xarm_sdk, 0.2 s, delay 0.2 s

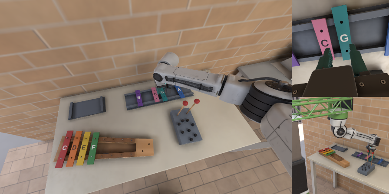R 896 118 847, 0 0 -100, 30 -95 -1, 39. Base. Camera 509 198 1422, 51 3 -86, 5 -100 0
arm.set_servo_cartesian([896.0, 118.0, 847.3, -179.7, 0.1, 17.5])
arm.set_gripper_position(352)
base.move(0.0, 0.0, 0.0)

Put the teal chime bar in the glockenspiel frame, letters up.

arm.set_servo_cartesian([907.1, 107.5, 845.7, -179.8, -0.1, 17.5])
base.move(0.0, -0.3, 0.0)
